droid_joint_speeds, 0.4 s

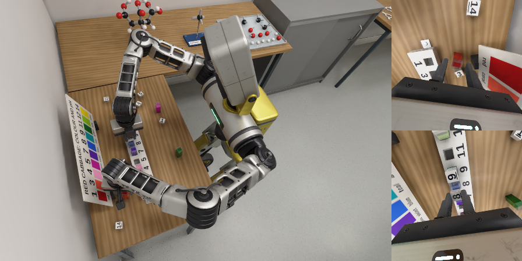R joints 111 31 -107 101 -73 81 156, 430 -104 97, 0 0 -100, -100 -1 0, 23. L joints 112 20 -121 80 -65 72 -61, 507 102 66, 0 0 -100, 93 -38 0, 42. Torso joints 304. Base. Camera 461 401 950, -30 -45 -84, -92 38 13

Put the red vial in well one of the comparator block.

[-0.08, -0.03, -0.12, 0.00, -0.08, -0.16, 0.01, 0.89, -0.06, -0.02, -0.02, -0.03, -0.03, -0.04, -0.01, 0.84, 0.001, 0.000, 0.000, 0.000]
